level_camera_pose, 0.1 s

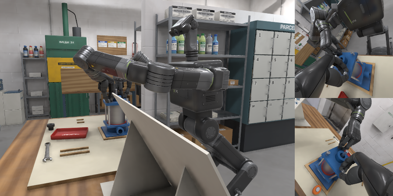R -121 158 1039, -7 100 -7, -77 -10 -64, 4, tips 15 37 124, 24 55 126, 6 57 125, -10 41 57, -22 42 51. L -175 158 925, 4 99 10, -41 11 -90, 5, tips 15 -37 124, 24 -57 126, 6 -57 125, -10 -42 56, -22 -41 51. Base. Camera 343, 0 16 99, 100 -1 0
R470540510493600493423490436004t500500500i500500500m500500500r500500500l500500500 L456539481504599510459511410005t500500500i500500500m500500500r500500500l500500500 B500500500

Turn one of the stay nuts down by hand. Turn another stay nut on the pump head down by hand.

R470540510492599494417490445004t499500499i500501500m500502501r500499501l500499501 L456539481505599509450511414005t500501499i500499500m500499500r500501501l500501501
